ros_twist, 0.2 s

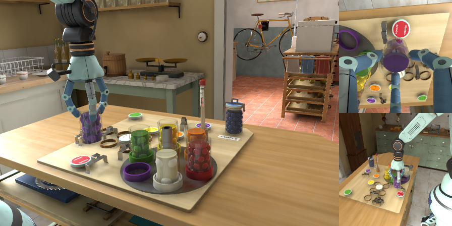R 355 48 155, 1 1 -100, 56 83 1, 51, tips 0 -34 147, 30 18 146, -28 16 147. Base. Camera -143 -511 366, 81 51 -30, 52 -85 -4

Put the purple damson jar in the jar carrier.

twist: {linear: {x: -0.014, y: -0.238, z: 0.059}, angular: {x: -0.02, y: 0.00, z: -0.14}}
gripper: {position: 0.036}
thumb: {thumb_x: 0.000, thumb_y: 0.000, thumb_z: 0.000}
index: {index_x: 0.000, index_y: 0.000, index_z: 0.000}
middle: {middle_x: 0.000, middle_y: 0.000, middle_z: 0.000}
cmd_vel: {linear: {x: 0.000, y: 0.000}, angular: {z: 0.00}}
